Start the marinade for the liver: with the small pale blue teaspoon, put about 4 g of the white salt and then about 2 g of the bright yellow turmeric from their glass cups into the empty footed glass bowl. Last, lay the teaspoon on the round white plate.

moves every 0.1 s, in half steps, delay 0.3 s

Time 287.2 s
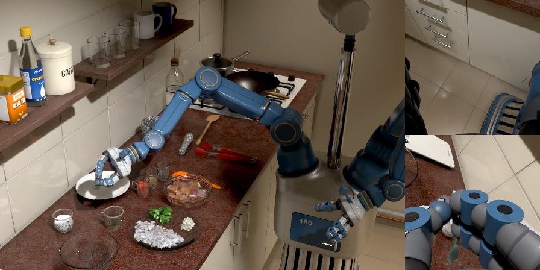C527 R417743648420523444444439555000t500474618i515490607m485490607e506699733 L598764613415553494490496599114t500572616i515429617m485429617e668667640

Re506508498 L501520502e500520500
Re506508498 L501518502e500518500
Re506506498 L500514500e500516500
L500512500e500512500
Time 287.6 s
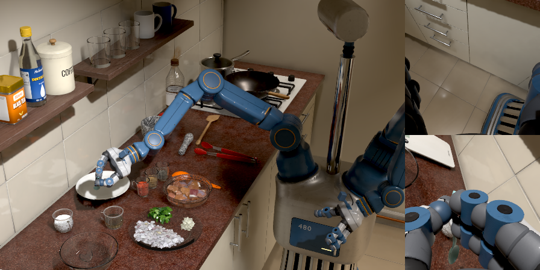C527 R417743648420523444444439555000t500474618i515490607m485490607e508701732 L598768612415553494490496599114t500572616i515429617m485429617e668670640

L500510500e499510498
L500508500e499508498
R500502503
hold
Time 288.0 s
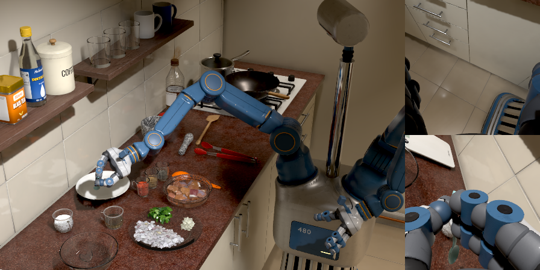C527 R417743648420523444444439555000t500474618i515490607m485490607e509702732 L598772613415553494490496599114t500572616i515429617m485429617e668674641

hold
R500500500
hold
hold
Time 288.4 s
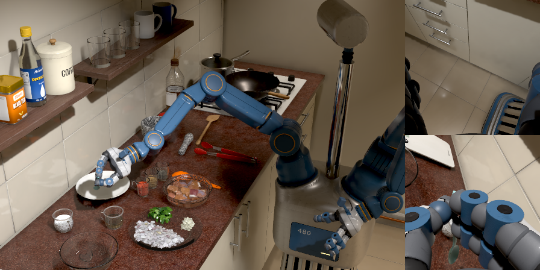C527 R417743649420523444444439555000t500474618i515490607m485490607e509702732 L598773612415553494490496599114t500572616i515429617m485429617e668675641

R489502496497500500500
R476504491494500500500
R456508483489500496500
R439512479485500495500
R425518475482500495500
R418522473481498493500
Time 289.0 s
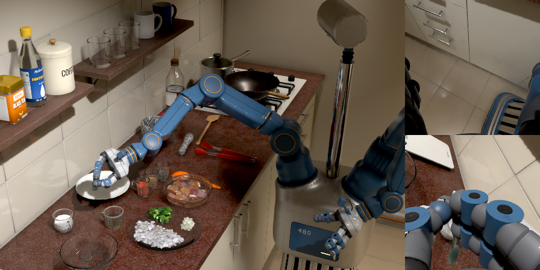C527 R415744648420521443444440557000t500474618i515490607m485490607e508705731 L598773612415553494490496599114t500572616i515429617m485429617e668675640

R425530475482498495500
R440538481486500496500
R461536489490502498500
R479526494
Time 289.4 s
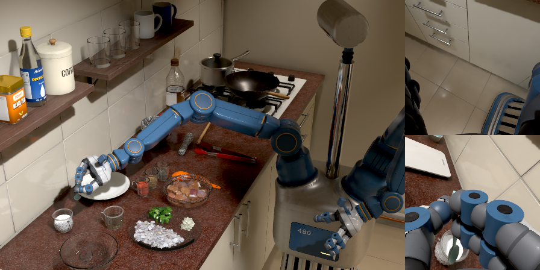C527 R397748641422517440440452564000t500474618i515490607m485490607e498727720 L598773612415553494490496599114t500572616i515429617m485429617e668675640

R493512498497500500500
hold
hold
R500500500
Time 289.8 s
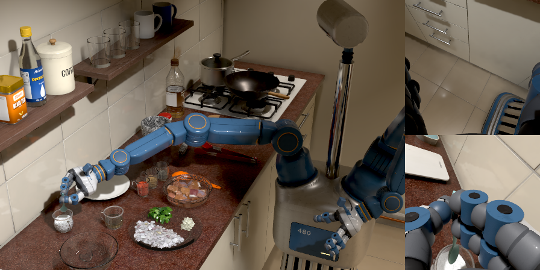C527 R389755639422515439440457567000t500474618i515490607m485490607e497738713 L598773612415553494490496599114t500572616i515429617m485429617e668675640

hold
R500502500
R501512502
R500526503503500500500
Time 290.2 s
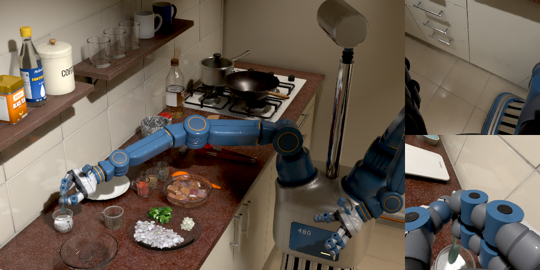C527 R389755639422515439440457567000t500474618i515490607m485490607e497738713 L598773612415553494490496599114t500572616i515429617m485429617e668675640

R497540503
R497546503504498502500
R498542504505498503500
R498532507505500503500
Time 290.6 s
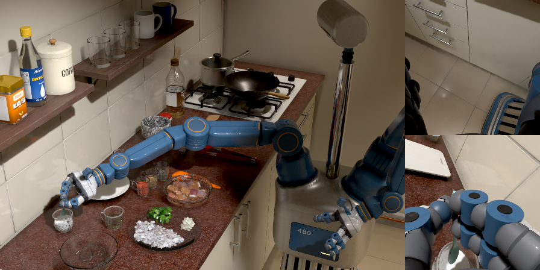C527 R389760639422516439440456566000t500474618i515490607m485490607e496742713 L598773612415553494490496599114t500572616i515429617m485429617e668675640

R500526506507500502500
R500522506508500503500
R500516503514500504500
R500510500518500505500
